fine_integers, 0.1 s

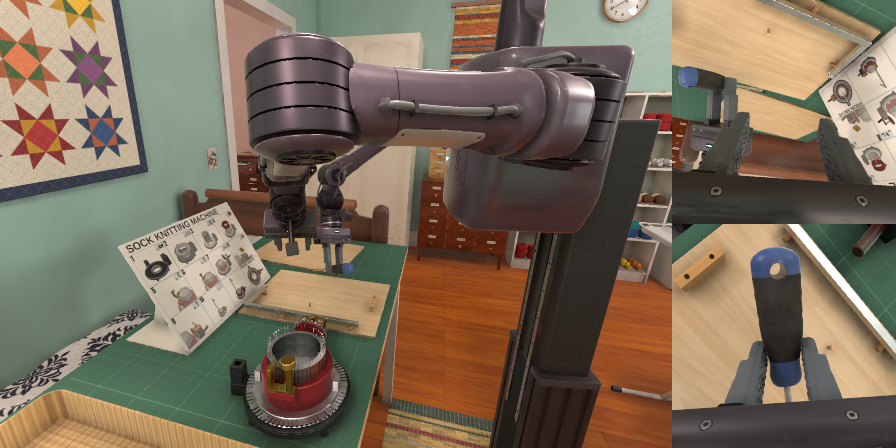R 392 -262 114, -11 44 -89, 73 65 23, 28. L 468 -86 255, 12 -63 -77, 98 17 1, 56. Base. Camera 284 657 560, 11 -94 -32, -99 -11 0
39195,-26163,11364,-10913,-25920,-5353,2784,46845,-8551,25452,16354,19438,-5872,5556,0,0,0

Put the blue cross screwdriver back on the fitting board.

36113,-29809,9611,-8179,-28364,-3672,0,46907,-8532,25412,16353,19445,-5873,5556,-3,-9,-2
